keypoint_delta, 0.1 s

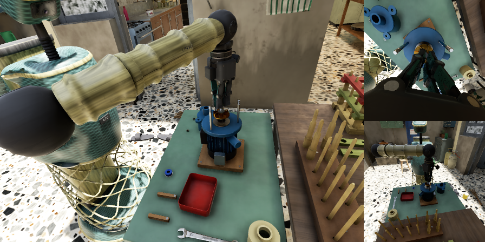R 90 345 592, -1 100 0, 42 0 -91, 8. Camera 597, -7 57 82, 99 13 0

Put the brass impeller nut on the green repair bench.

R500465498503500494496500507
